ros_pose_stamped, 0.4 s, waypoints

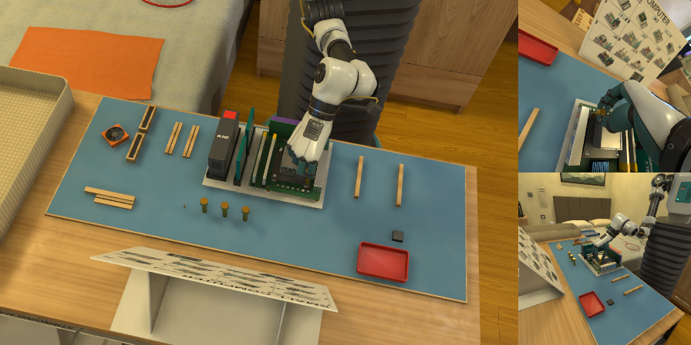R 554 -243 99, 1 1 -100, 81 -58 0, 9, tips 15 35 124, 24 59 126, 6 59 125, -10 41 57, -21 41 52. Base. Camera 1211 -505 1113, -54 12 -83, 15 99 5
pose: {position: {x: 0.5537, y: -0.2425, z: 0.0993}, orientation: {x: -0.890, y: -0.457, z: -0.006, w: 0.005}}
gripper: {position: 0.0093}
thumb: {thumb_x: 0.0148, thumb_y: 0.0346, thumb_z: 0.1242}
index: {index_x: 0.0241, index_y: 0.0590, index_z: 0.1255}
middle: {middle_x: 0.0061, middle_y: 0.0586, middle_z: 0.1250}
ring: {ring_x: -0.0097, ring_y: 0.0414, ring_z: 0.0570}
little: {little_x: -0.0214, little_y: 0.0406, little_z: 0.0515}
base: {forward: 0.0000, left: 0.0000, turn_left: 0.000}

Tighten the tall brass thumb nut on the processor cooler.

pose: {position: {x: 0.5545, y: -0.2421, z: 0.0994}, orientation: {x: -0.917, y: -0.399, z: -0.001, w: 0.000}}
gripper: {position: 0.0000}
thumb: {thumb_x: 0.0175, thumb_y: 0.0475, thumb_z: 0.1202}
index: {index_x: 0.0223, index_y: 0.0507, index_z: 0.1226}
middle: {middle_x: 0.0059, middle_y: 0.0535, middle_z: 0.1226}
ring: {ring_x: -0.0107, ring_y: 0.0424, ring_z: 0.0560}
little: {little_x: -0.0214, little_y: 0.0416, little_z: 0.0505}
